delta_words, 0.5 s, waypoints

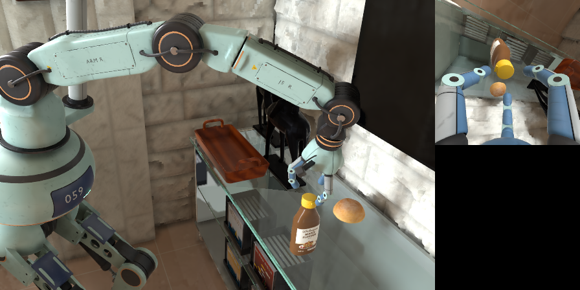R 237 539 785, -7 97 23, -22 -24 94, 64, tips 0 -41 147, 34 19 146, -34 20 146. Camera 1272, 0 47 88, 100 0 0

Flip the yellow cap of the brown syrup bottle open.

R down 10 near 1 ccw 6 close 14t500508499i490495498m510495498
